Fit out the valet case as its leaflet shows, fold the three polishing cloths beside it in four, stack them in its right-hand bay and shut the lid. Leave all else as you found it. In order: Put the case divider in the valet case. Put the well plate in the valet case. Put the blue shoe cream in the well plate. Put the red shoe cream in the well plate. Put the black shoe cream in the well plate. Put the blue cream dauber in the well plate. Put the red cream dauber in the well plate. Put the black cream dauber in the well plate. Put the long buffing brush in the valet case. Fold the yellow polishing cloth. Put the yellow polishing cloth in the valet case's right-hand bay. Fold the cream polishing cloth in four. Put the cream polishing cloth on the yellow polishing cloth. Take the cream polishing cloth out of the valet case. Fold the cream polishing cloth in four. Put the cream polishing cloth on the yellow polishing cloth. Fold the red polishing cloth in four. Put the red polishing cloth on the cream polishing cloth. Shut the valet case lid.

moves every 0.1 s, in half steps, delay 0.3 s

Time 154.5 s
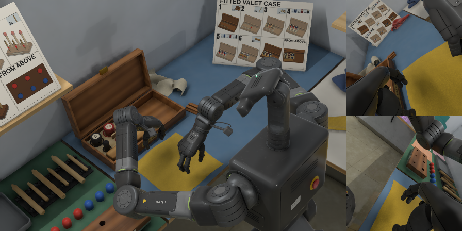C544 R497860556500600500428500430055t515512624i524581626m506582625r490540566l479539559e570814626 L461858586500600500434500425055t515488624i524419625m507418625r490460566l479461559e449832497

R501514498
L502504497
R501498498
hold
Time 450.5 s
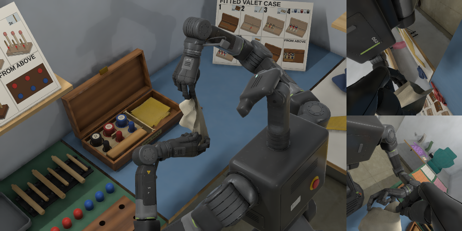C544 R497789571500600500461500408000t514548624i526547625m507551628r490543556l478541551e556790620 L499833564538524589408501539056t515489624i523418626m506418626r490460566l478461560e462859469

hold
Lt500495500i500505500m500505500
Lt500496500i500505500m500505500
Lt500496500i500506500m500505500
Lt500496500i500506500m500505500
Lt500496500i500506500m500506500
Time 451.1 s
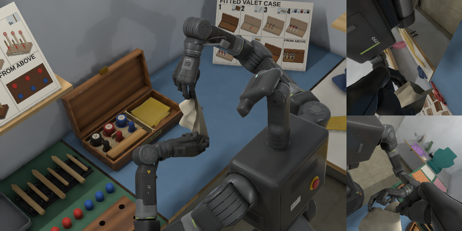C544 R497789571500600500461500408000t514548624i526547625m507551628r490543556l478541551e556790620 L499833564538524589408501539047t515484625i523422626m506423626r490460566l478461560e462859469

Lt500496500i500506500m500506500
Lt500495500i500507500m500506500
Lt500495500i500507500m500506500
Lt500495500i500507500m500506500
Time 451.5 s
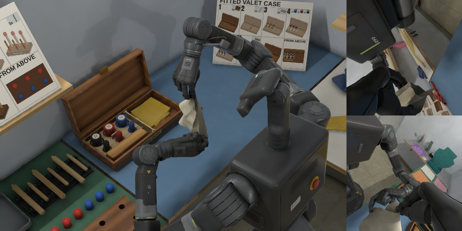C544 R497789571500600500461500408000t514548624i526547625m507551628r490543556l478541551e556790620 L499833564538524589408501539035t515480625i523429626m506430626r490460566l478461560e462859469

Lt500495500i500507500m500506500
Lt500495500i500507500m500506500
Lt500495500i500507500m500506500
Lt500494500i500507500m500506500
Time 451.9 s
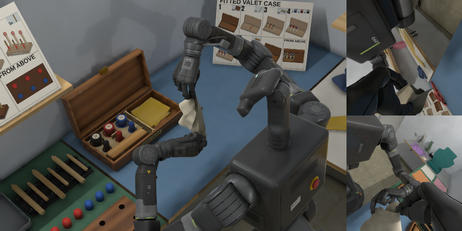C544 R497789571500600500461500408000t514548624i526547625m507551628r490543556l478541551e556790620 L499833564538524589408501539021t515474625i523438626m506437626r490460566l478461560e462859469

Lt500494500i500507499m500506500
Lt500494500i500507498m500506500
Lt500494499m500506499
Lt500494499m500505499
